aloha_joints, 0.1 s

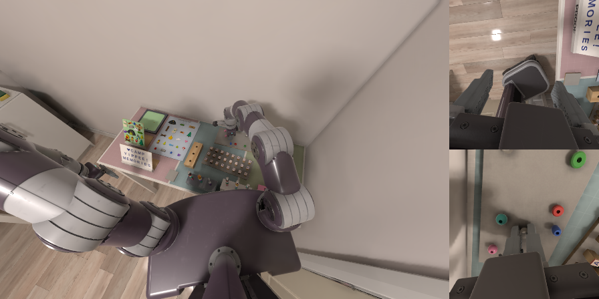R joints -7 66 31 43 -1 40 98, 559 -129 23, 1 -1 -100, -100 0 -1, 12. L joints 52 10 31 109 0 30 -4, 263 445 235, 0 1 -100, 74 -68 0, 94. Torso joints 776. Base. Camera 8 -9 855, 49 -8 -87, -15 -99 0
[0.904, 0.170, 0.533, 1.907, -0.001, 0.523, -0.076, 1.00, -0.121, 1.151, 0.535, 0.751, -0.013, 0.697, 1.702, 0.13, 0.776, 0.000, 0.000, 0.000]

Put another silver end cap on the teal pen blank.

[0.905, 0.170, 0.533, 1.907, 0.000, 0.523, -0.077, 1.00, -0.121, 1.123, 0.540, 0.768, -0.013, 0.704, 1.702, 0.00, 0.776, 0.000, 0.000, 0.000]
